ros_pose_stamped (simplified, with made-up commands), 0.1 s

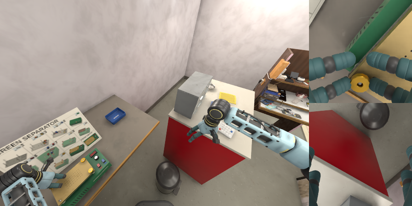R 418 -257 255, 0 0 -100, 0 100 0, 112, tips 19 -66 131, 19 66 131, -19 66 131, -19 -66 131. L 247 521 94, 9 1 -100, 3 -100 -1, 10, tips 19 13 107, 19 -13 106, -19 -18 109, -19 17 109. Base. Head 0 43. Camera 135 0 776, 73 0 -68, 0 -100 0
right_pose: {position: {x: 0.4179, y: -0.2571, z: 0.2552}, orientation: {x: 0.001, y: -1.000, z: 0.000, w: 0.000}}
right_gripper: {position: 0.1117}
right_thumb: {thumb_x: 0.0186, thumb_y: -0.0659, thumb_z: 0.1311}
right_index: {index_x: 0.0186, index_y: 0.0658, index_z: 0.1312}
right_middle: {middle_x: -0.0186, middle_y: 0.0658, middle_z: 0.1312}
right_ring: {ring_x: -0.0186, ring_y: -0.0658, ring_z: 0.1312}
left_pose: {position: {x: 0.2470, y: 0.5206, z: 0.0942}, orientation: {x: -0.999, y: -0.015, z: -0.045, w: 0.005}}
left_gripper: {position: 0.0101}
left_thumb: {thumb_x: 0.0186, thumb_y: 0.0135, thumb_z: 0.1071}
left_index: {index_x: 0.0186, index_y: -0.0129, index_z: 0.1065}
left_middle: {middle_x: -0.0186, middle_y: -0.0181, middle_z: 0.1092}
left_ring: {ring_x: -0.0186, ring_y: 0.0174, ring_z: 0.1090}
base: {forward: 0.0000, left: 0.0000, turn_left: 0.000}
head: {pan: 0.000, tilt: 0.751}

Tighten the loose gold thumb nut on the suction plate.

right_pose: {position: {x: 0.4182, y: -0.2570, z: 0.2550}, orientation: {x: 0.001, y: -1.000, z: 0.000, w: 0.000}}
right_thumb: {thumb_x: 0.0186, thumb_y: -0.0658, thumb_z: 0.1312}
right_index: {index_x: 0.0186, index_y: 0.0657, index_z: 0.1312}
right_middle: {middle_x: -0.0186, middle_y: 0.0657, middle_z: 0.1312}
right_ring: {ring_x: -0.0186, ring_y: -0.0657, ring_z: 0.1312}
left_pose: {position: {x: 0.2449, y: 0.5092, z: 0.0948}, orientation: {x: -0.964, y: 0.261, z: -0.044, w: -0.008}}
left_gripper: {position: 0.0098}
left_thumb: {thumb_x: 0.0186, thumb_y: 0.0137, thumb_z: 0.1076}
left_index: {index_x: 0.0186, index_y: -0.0127, index_z: 0.1063}
left_middle: {middle_x: -0.0186, middle_y: -0.0136, middle_z: 0.1070}
left_ring: {ring_x: -0.0186, ring_y: 0.0127, ring_z: 0.1063}
